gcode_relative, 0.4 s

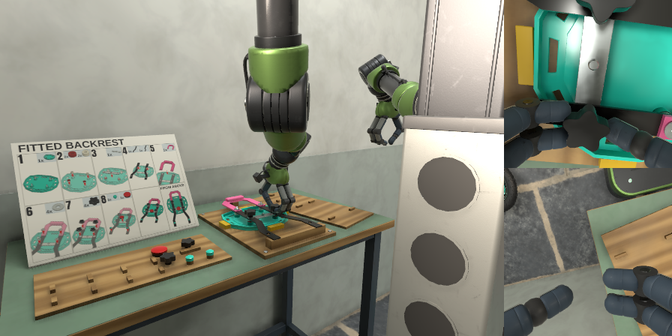R 307 -426 231, 0 0 -100, 15 99 0, 23, tips 0 -20 129, 12 20 131, -12 20 131. L 438 -80 41, 0 1 -100, 100 1 0, 24, tips 0 21 128, 12 -22 130, -12 -20 129. Base. Camera -286 511 355, 81 -56 -19, -57 -82 0

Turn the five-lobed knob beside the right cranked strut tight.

T1 G91 G1 X-0.3 Y-0.1 Z0.0 A0.0 B0.0 C0.0 S23.1
T2 G91 G1 X0.3 Y-1.0 Z0.1 A-0.3 B-0.2 C-18.6 S4.5
